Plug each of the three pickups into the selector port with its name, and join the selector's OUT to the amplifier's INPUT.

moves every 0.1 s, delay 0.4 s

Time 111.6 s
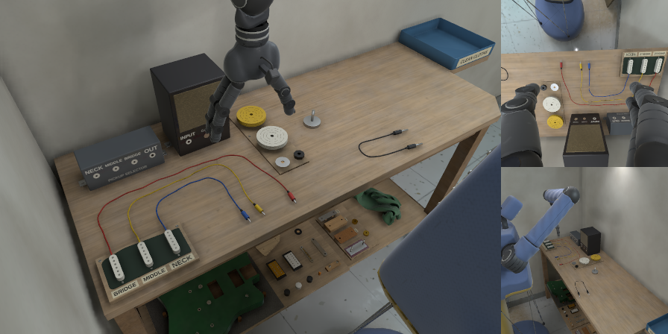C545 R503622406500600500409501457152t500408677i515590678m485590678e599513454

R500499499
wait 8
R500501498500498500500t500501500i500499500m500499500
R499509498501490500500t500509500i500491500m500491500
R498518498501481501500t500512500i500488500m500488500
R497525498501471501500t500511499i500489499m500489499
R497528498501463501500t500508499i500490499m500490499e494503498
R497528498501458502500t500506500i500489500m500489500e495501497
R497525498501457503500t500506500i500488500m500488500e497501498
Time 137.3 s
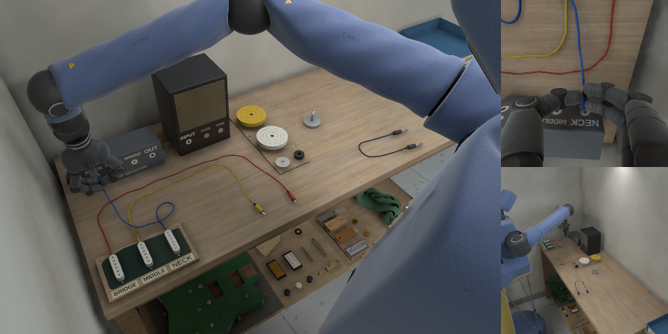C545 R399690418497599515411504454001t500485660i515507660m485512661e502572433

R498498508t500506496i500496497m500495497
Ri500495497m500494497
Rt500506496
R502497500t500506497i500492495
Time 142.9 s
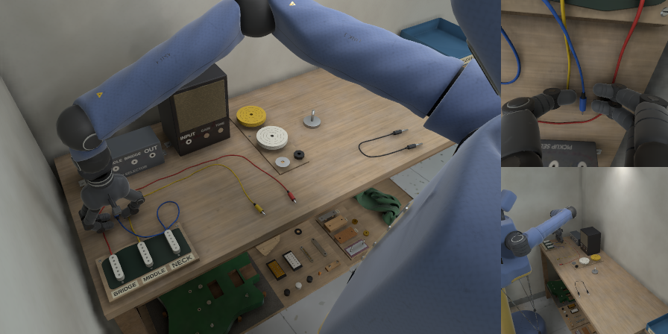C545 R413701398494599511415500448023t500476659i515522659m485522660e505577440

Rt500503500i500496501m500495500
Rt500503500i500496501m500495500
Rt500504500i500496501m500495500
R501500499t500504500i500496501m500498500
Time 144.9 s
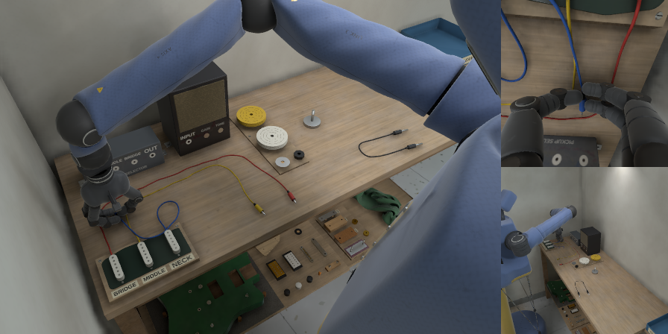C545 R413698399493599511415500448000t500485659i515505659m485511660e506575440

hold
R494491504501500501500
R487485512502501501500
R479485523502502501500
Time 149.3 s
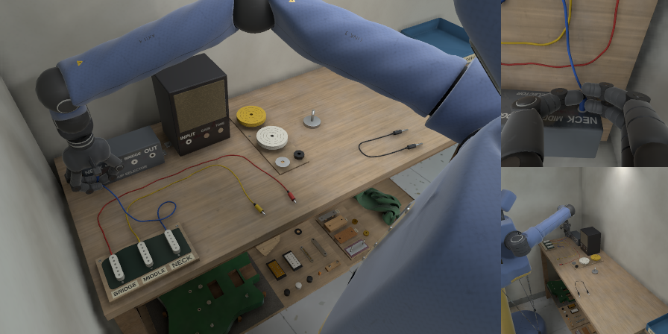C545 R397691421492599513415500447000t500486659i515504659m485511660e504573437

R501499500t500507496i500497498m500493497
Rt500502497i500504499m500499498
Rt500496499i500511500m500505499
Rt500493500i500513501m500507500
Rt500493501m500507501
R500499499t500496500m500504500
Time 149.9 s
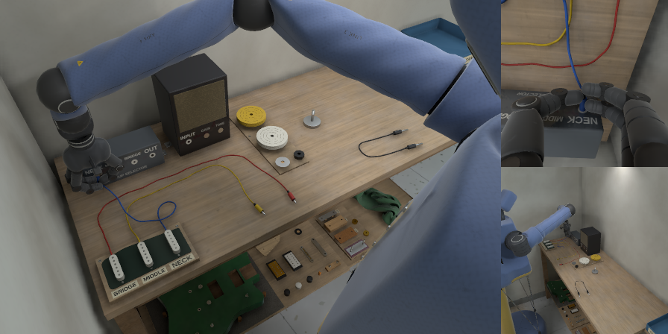C545 R397691421492599513415500447000t500486659i515504659m485511661e505572437

R501497498t500498500i500503500m500503500
R504487494t500496500i500505500m500504500
R510475489t500497500i500504500
R524469481500499500500
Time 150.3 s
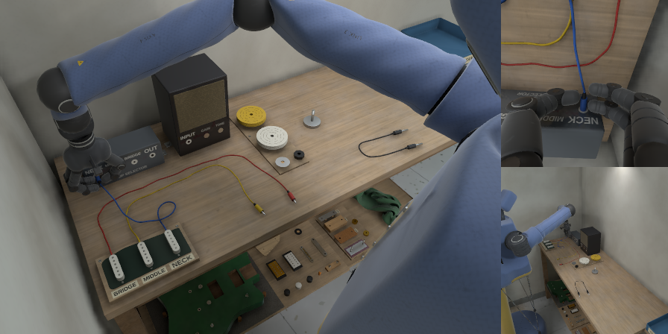C545 R398691421492599513415500447014t500481659i515517660m485518660e505572437

R538471476500497500500e520476518
R544478478500487500500e525476523
R545487484500476499500e529479527
R547493489499465499500e534481531
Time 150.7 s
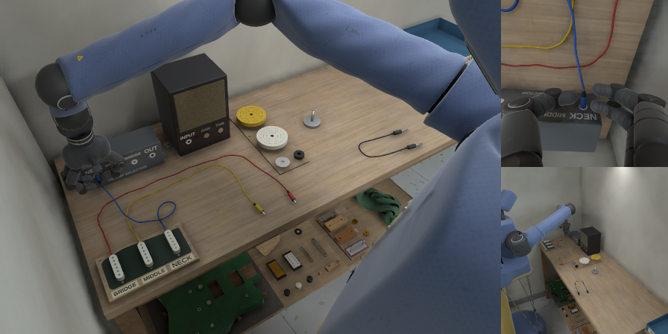C545 R399686419492599513415500447022t500477659i515522660m485522660e506569438

R550495492499458499500e539481533
R551497495500454499500e540484532
R548497497500452499500e538486529
R544499498500451498500e535488525
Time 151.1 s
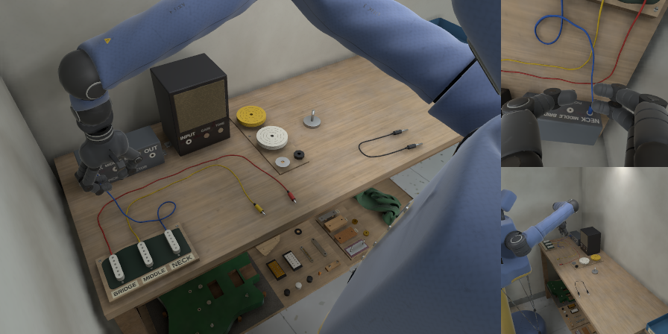C545 R414677411489599513422500437023t500476658i515522660m485523660e517558447

R542500499500452498500e533489521
R540502499499452498500e530491518
R539502499499452499500e528490515
R539502500500452499500
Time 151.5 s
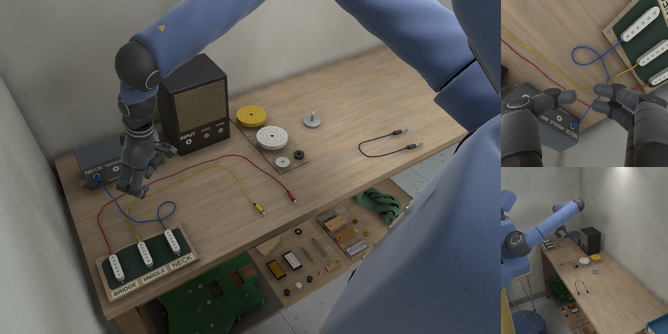C545 R434676408484599505472501404024t500476658i515522660m485523660e533549460

R539503501501452499500
R539504501500453499500e519490506
R540506500500453499500e516489503
R540507500501453499500e513488501
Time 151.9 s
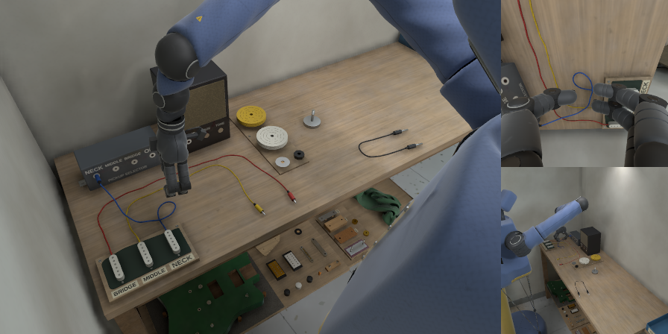C545 R452676408486599494541500409024t500476658i515522660m485523660e547543467

R542509501501452500500e511489500
R545512501500453500500e510490500
R547515502501454499500
R545518502501460499500
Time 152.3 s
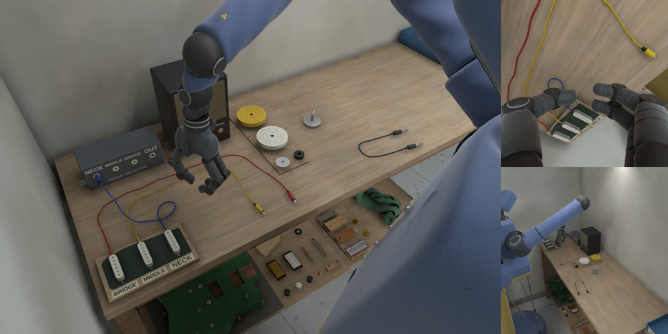C545 R471679408495599487593500464024t500476658i515522660m485523660e555538470

R540519501500468500500e507510509
R533518501500481500500e511523519
R525516501500492499500e509523518
R514509500e504513509
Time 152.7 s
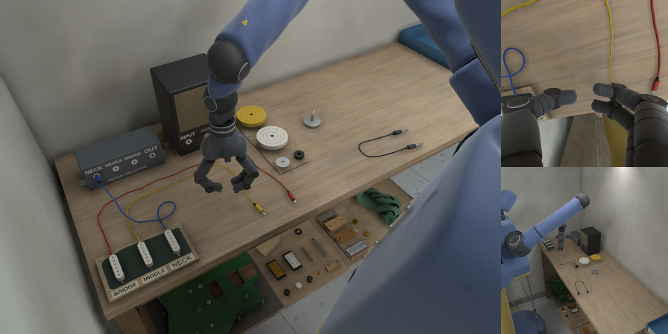C545 R490684409504599488595500531024t500476658i515522660m485523660e560533470

Re500504502
R500499497501500500500
R499499498
R500499499
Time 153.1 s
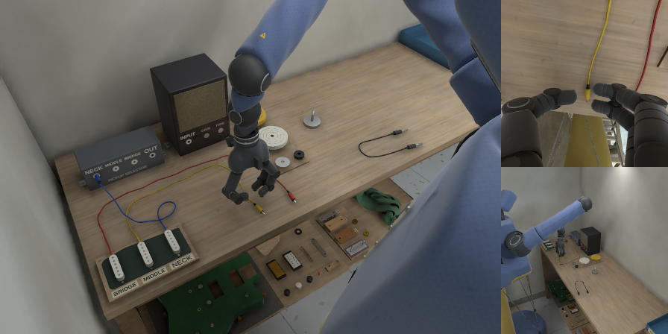C545 R504691410507599489581501559024t500476658i515522660m485523660e563539475

R500500500
R500506499
R500513499500499500500
R500517499
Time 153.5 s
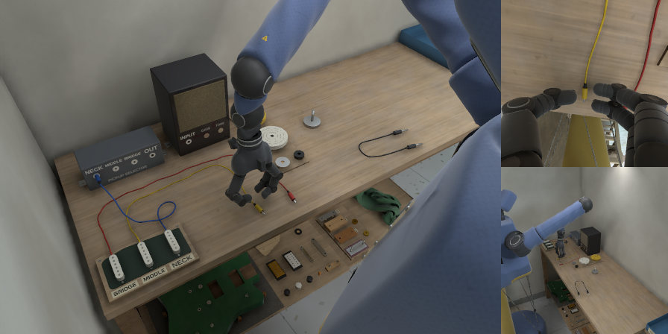C545 R506693410508599490580500560024t500476658i515522660m485523660e563539475

R500516499
R500513499
R500508499
R500503499
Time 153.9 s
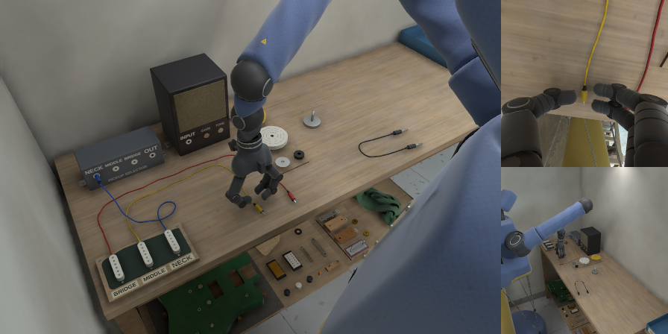C545 R506695410508599489580500560024t500476658i515522660m485523660e562542476

hold
R500500498
hold
Rt500506500i500497501m500495499
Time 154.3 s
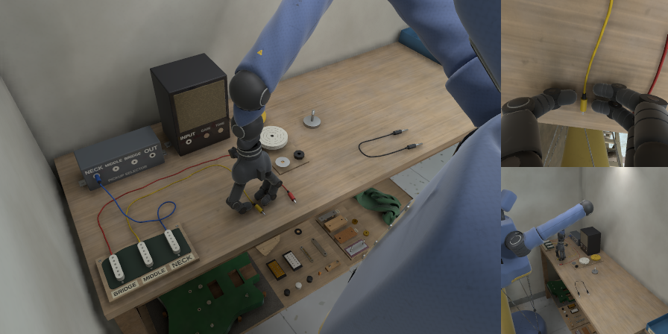C545 R506701411508599489580500560023t500476658i515522659m485523660e560547477

Ri500496501m500495500
Rt500505500m500495500
Rt500503500i500496501m500495500
Rt500502500i500496501m500495500
Rt500503500i500496501m500495500
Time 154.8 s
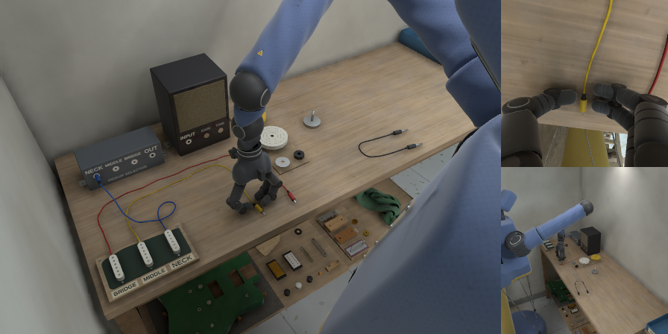C545 R506701411508599490580500560021t500478658i515521659m485522660e560547477

Rt500503500i500496501m500495500
Rt500504500i500496501m500495500
Rt500501500i500496501m500498500
Rt500499500i500496501m500500499
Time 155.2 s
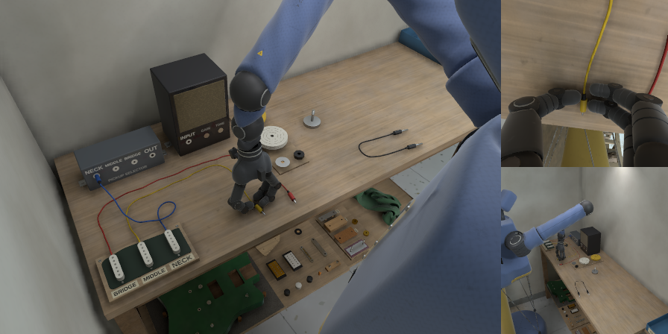C545 R506702411508599490580500560010t500483659i515516659m485515660e560547477

Ri500496501
Ri500496501
Ri500496500
Ri500496501
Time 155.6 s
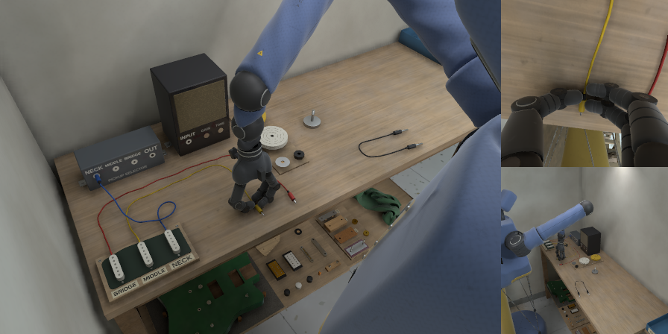C545 R506701411508599490580500560003t500486659i515511659m485511661e560547477

Rt500502499i500501500
Rt500504499i500500499m500498500
Rt500505498i500499499m500498499
R500497499m500497499
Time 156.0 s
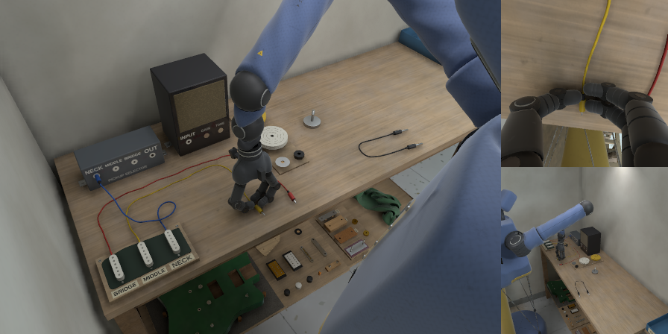C545 R506701411508599490580500560002t500484659i515507659m485512660e560547477

R500493499t500504497i500498499
R500490498i500497499m500496498
R500488498t500503498i500499500m500497499
R500486499m500498499e505490497
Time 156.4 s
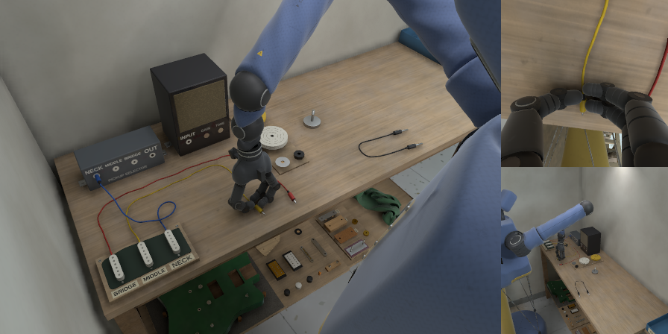C545 R506702411508599490580500560001t500486659i515506659m485512660e559547477

R500486499
R500490499
hold
hold
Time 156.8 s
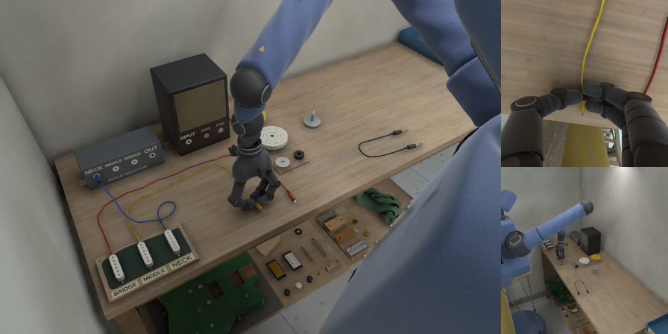C545 R506698410508599490580500560000t500486659i515506659m485512660e561545477

hold
hold
R500499498
hold
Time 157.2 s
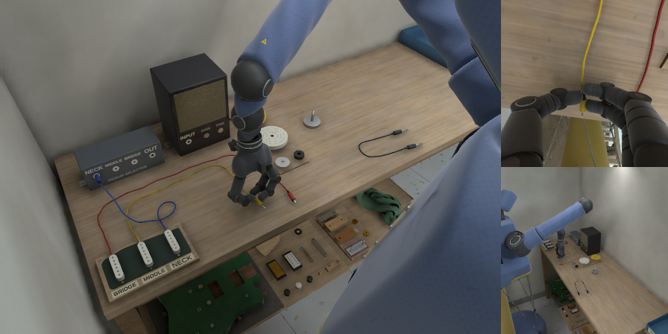C545 R506695411508599490580500560001t500486659i515506660m485512660e563541476

R500499498
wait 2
R492490498500503500500
R484481497500508500500
R474475497500518500500
R468475496500528499500e499496497
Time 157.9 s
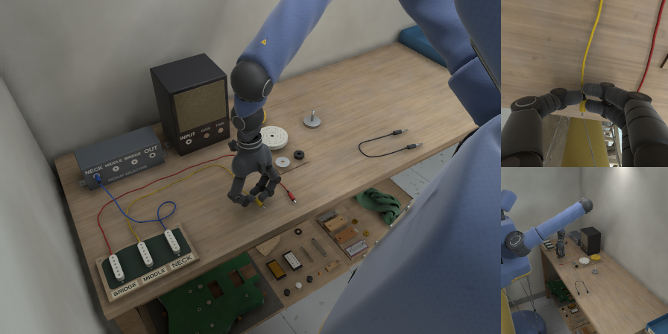C545 R506695410508599490580500560001t500486659i515506660m485512660e562541476

R462478496500537500500m500497499e497500498
R460482495500543500500i500498499e494506500
R460487496500545500500t500504498e492511502
R462490496500545500500m500496499e489513501
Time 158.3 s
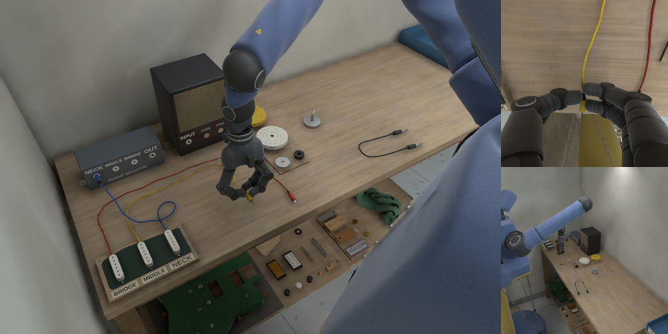C545 R498687410506599488590500544001t500486659i515506660m485512660e563539475

R464494495500546500500t500505497i500497498e487514500
R465495494500546501500t500506497m500495498e486514499
R466497495500545500500e482515497
R466498496500545500500e479514494
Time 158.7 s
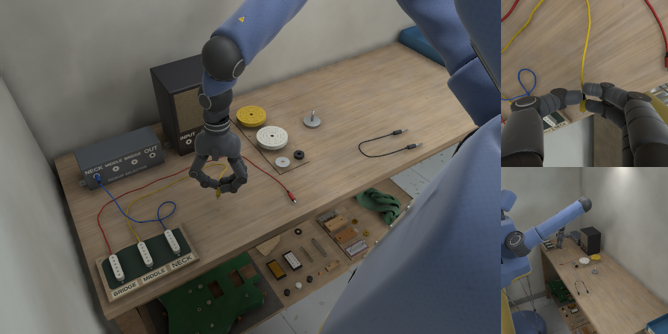C545 R481681409499599487599499484000t500486659i515506660m485512660e560540474

R465500495500546500500i500497499e476515492
R466502495501546500500e474516490
R466502495501545500500e471516487
R465504495501545500500e470516486
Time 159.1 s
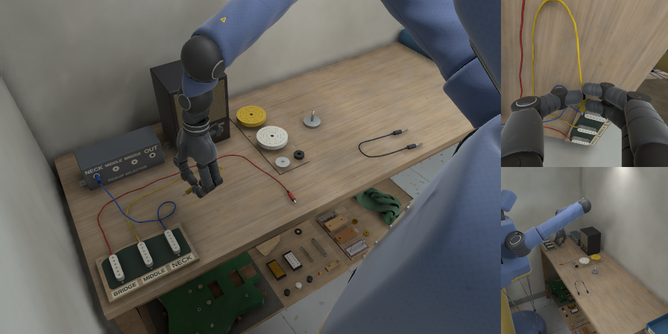C545 R466679407491599491568499427000t500486659i515506659m485512660e553545473

R464504496500546501500e468516482
R463507497501546501500
R460509499501545500500
R458511502500544500500
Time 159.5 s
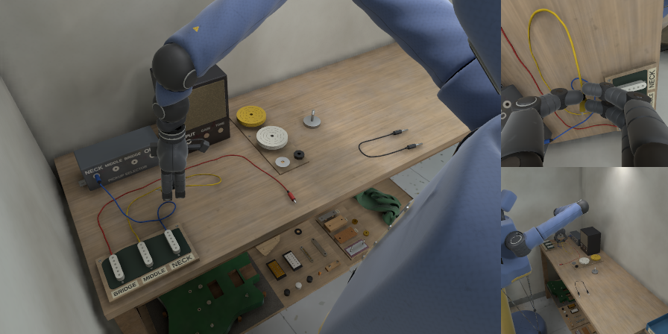C545 R451680406488599498508499400000t500486659i515505660m485512660e542551468

R459512508500541500500e467526477
R462512513501535501500e472523479
R466509520501523501500e479517483
R471508525501512501500
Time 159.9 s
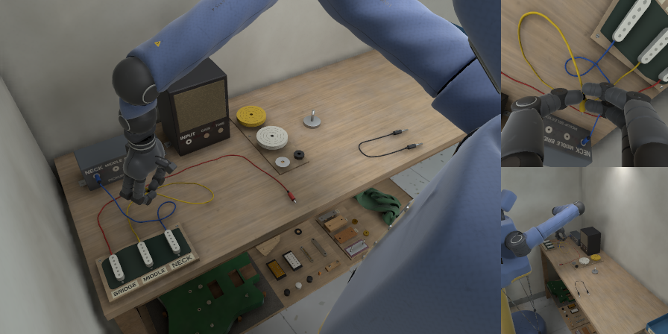C545 R434684406490599506445500417000t500486659i515505660m485512660e528558459

R478504525501505501500
R485502520
R493500511t500505497
R498499504t500504498i500498499m500497499
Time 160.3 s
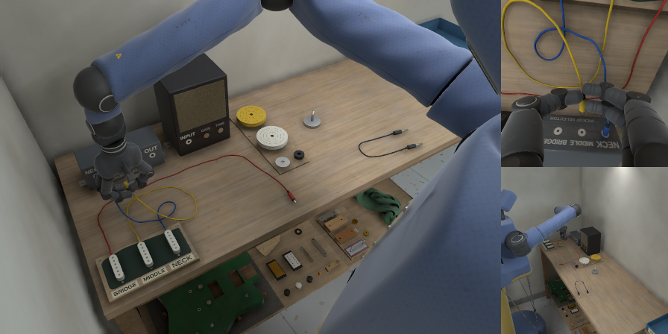C545 R419689413494599510415500448000t500486659i515505660m485512660e516567451

Rt500503498i500499500
hold
hold
R500499501501499500500
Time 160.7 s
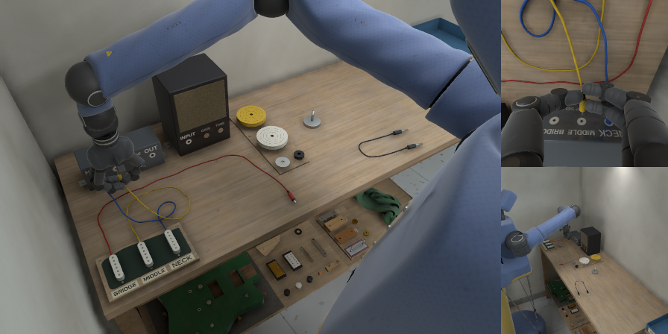C545 R413690420494599510413500450000t500486659i515505660m485512660e514570449

R499499504501497500500
R497499505
R497499505
R497499504
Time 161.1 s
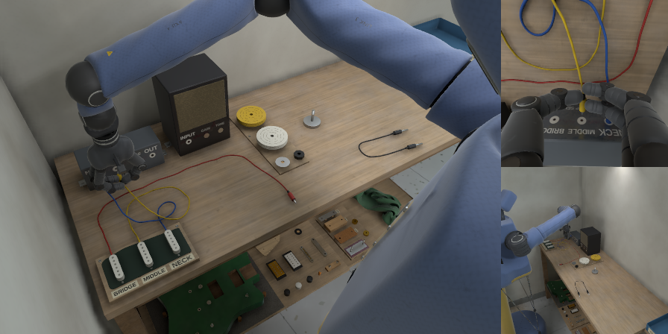C545 R413690421493599511413500450000t500486660i515506660m485512660e514570449

R498499503
R498500502
R497501503
R497500504
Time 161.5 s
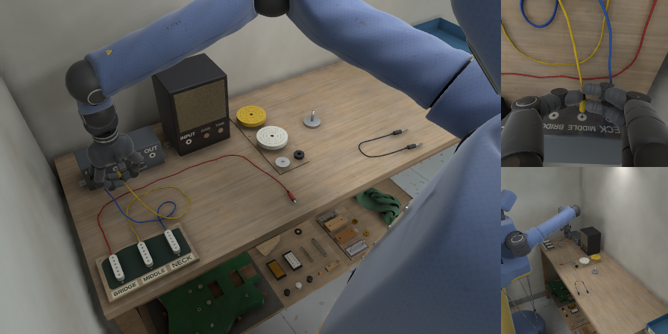C545 R412690423493599511415500448000t500486660i515506660m485512660e514570449

R497498503
R499498502
Rt500504498i500498499
Rt500505497m500496498
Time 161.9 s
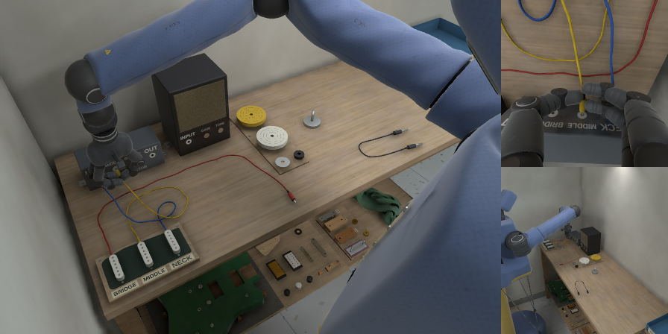C545 R411691425493599511415500448000t500486660i515506660m485512660e514571449

Ri500497498
Rt500506497i500496498m500495498
R500498501t500508495i500495497m500493497
Ri500495497
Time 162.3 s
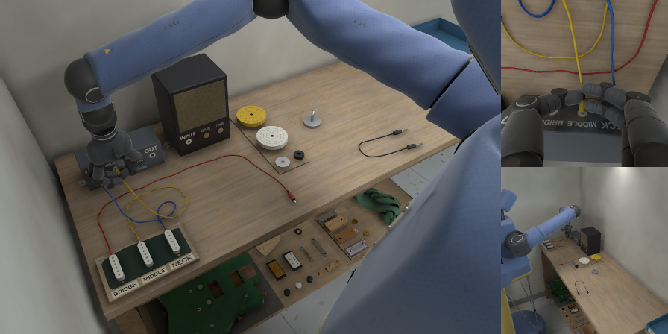C545 R410691426493599511415500448000t500486660i515506660m485512660e514571449

R499498503t500509495i500495497
R498498504
R498498505m500492497
R497498506
R497498507
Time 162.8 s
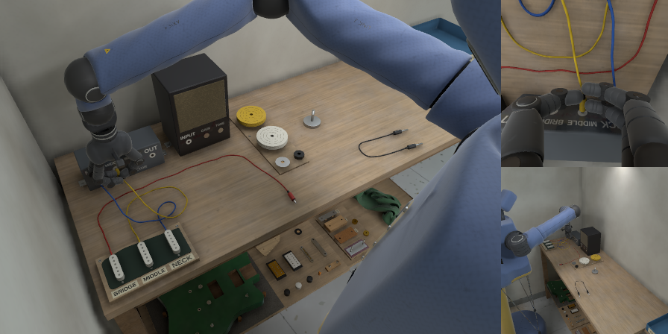C545 R410690426493599511415500448000t500486660i515505660m485512660e514571449

R497499507
R497498507
R496498508
hold
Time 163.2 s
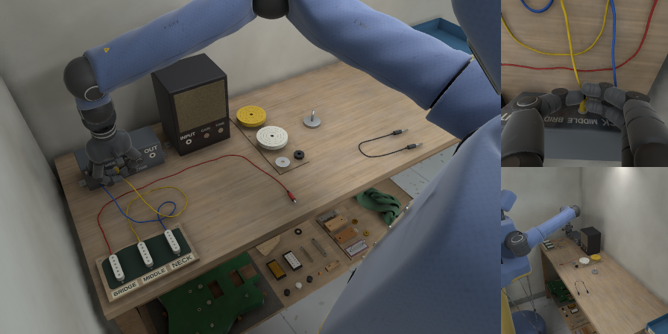C545 R410690427493599511415500447000t500487660i515504659m485512661e514571449

hold
R499498503e500498499
R502498499
R502498498
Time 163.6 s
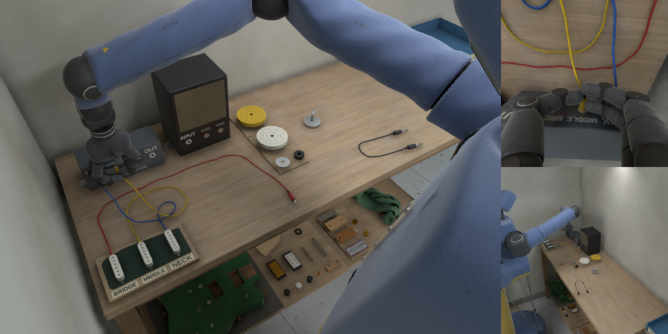C545 R409690428493599511415500447000t500487660i515504660m485511661e513572449

R502498499
hold
hold
Rt500507495i500497498m500493496
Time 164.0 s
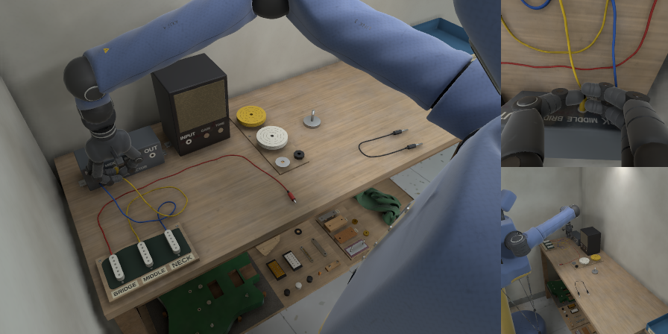C545 R409690428493599512415500448000t500487660i515504659m485512661e514571449

R501498500t500501497i500504500m500499498
Rt500495499i500512501m500505499
Rt500493499i500513500m500507499
Rt500493500i500511501m500506500
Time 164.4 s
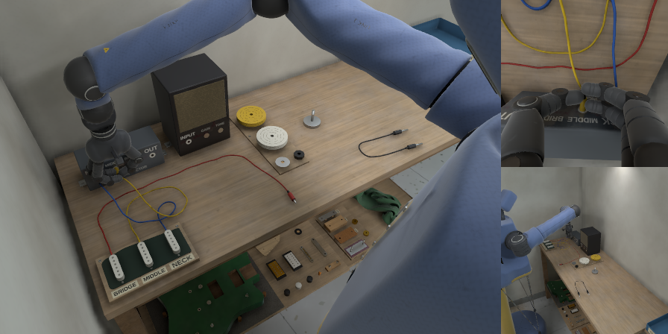C545 R409690428493599511415500448000t500487660i515504659m485512661e514570449

Rt500497500
R501497498t500498500i500504500m500502500
R503488495t500496500i500504500m500504500
R509477490
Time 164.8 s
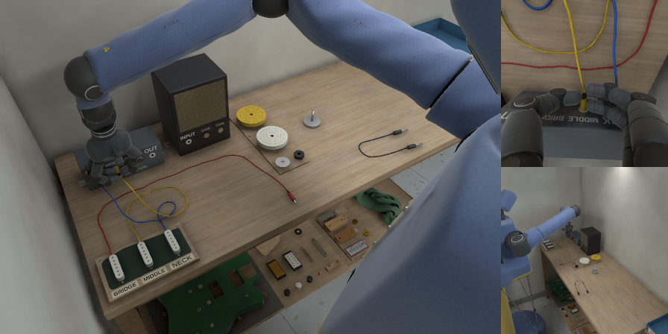C545 R410690428493599511415500448009t500483658i515513660m485516660e514570449

R524470481
R538471476500499500500i500501500e522474514
R546478479500491500500e527463513
R549486485500482500500e530465515
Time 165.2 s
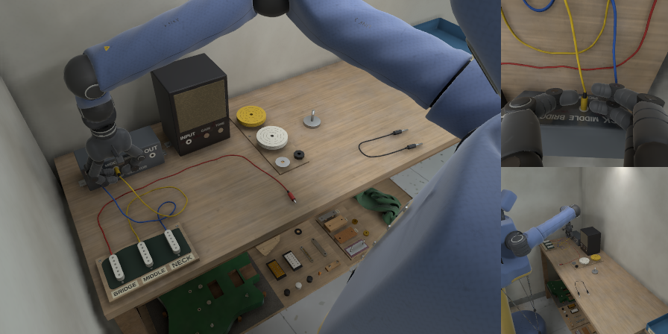C545 R410690428493599511415500448018t500479658i515520660m485519660e514569449

R553491490499470499500e537475524
R557495494499462499500e544481530
R557497497499456499500e546492534
R554497498500454499500e545498533
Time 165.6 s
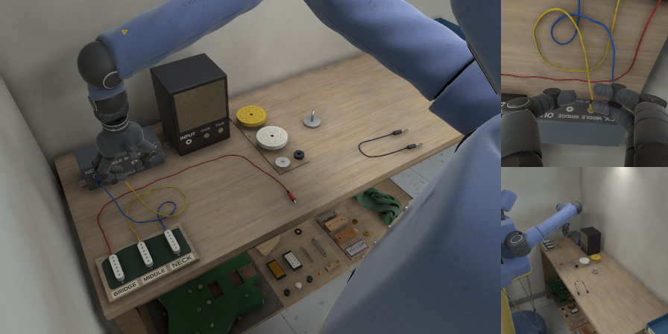C545 R421679420492599512416499446024t500476658i515522660m485522660e523557454

R551499499500453499500e543497528
R548500500500453499500e542493523
R546501500500454499500e540493520
R545502501500454499500e537495517
